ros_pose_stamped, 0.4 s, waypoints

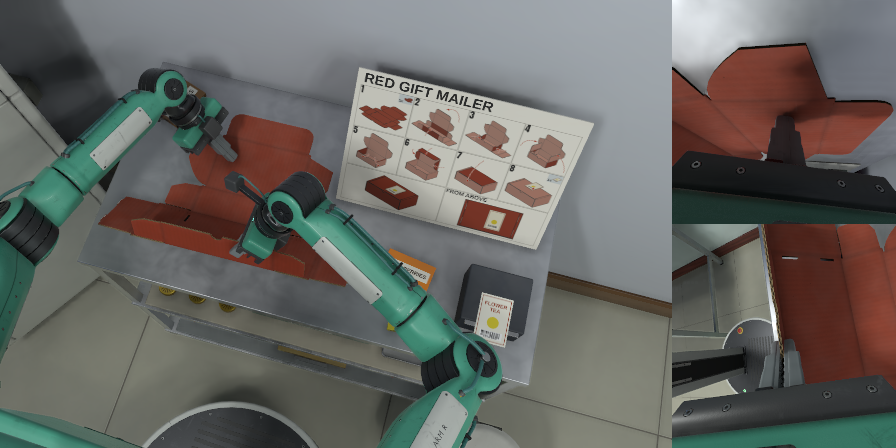R 502 63 133, -28 48 -83, 95 6 -29, 3. L 720 183 18, -10 -56 -82, 98 -21 2, 0. Base. Camera 205 -214 1263, 33 10 -94, 31 -95 1
right_pose: {position: {x: 0.5023, y: 0.0627, z: 0.1334}, orientation: {x: -0.682, y: -0.670, z: -0.070, w: 0.284}}
right_gripper: {position: 0.0027}
left_pose: {position: {x: 0.7201, y: 0.1826, z: 0.0184}, orientation: {x: 0.744, y: 0.597, z: -0.226, w: 0.198}}
left_gripper: {position: 0.0000}
base: {forward: 0.0000, left: 0.0000, turn_left: 0.000}

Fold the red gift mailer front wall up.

right_pose: {position: {x: 0.5883, y: 0.0680, z: 0.1615}, orientation: {x: -0.692, y: -0.638, z: -0.011, w: 0.338}}
right_gripper: {position: 0.0000}
left_pose: {position: {x: 0.7191, y: 0.1815, z: 0.0132}, orientation: {x: 0.744, y: 0.597, z: -0.228, w: 0.195}}
base: {forward: 0.0001, left: 0.0000, turn_left: 0.000}
